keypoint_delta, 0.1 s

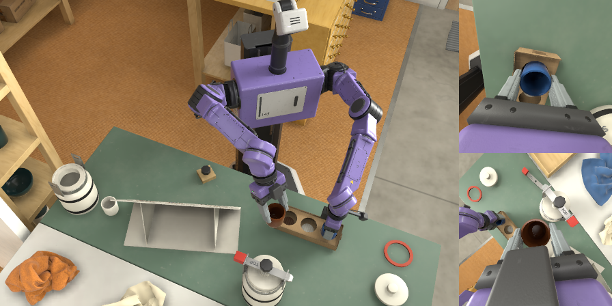R 129 1120 604, 26 90 -34, -79 0 -61, 56. L 357 1422 695, 0 100 0, -39 0 -92, 56. Base. Camera 1485, 0 81 59, 100 0 0

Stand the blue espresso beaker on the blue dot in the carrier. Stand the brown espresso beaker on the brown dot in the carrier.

R500500501491499492508499506 L501504501503499509494499488 B500500500
